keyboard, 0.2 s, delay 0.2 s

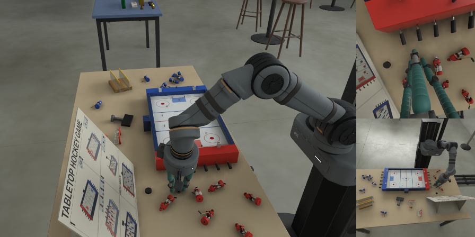R 9 721 688, -4 97 26, 78 -13 61, 31. Base. Camera 739, 1 55 83, 100 -1 0

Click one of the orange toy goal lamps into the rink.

> r20 s3 k1
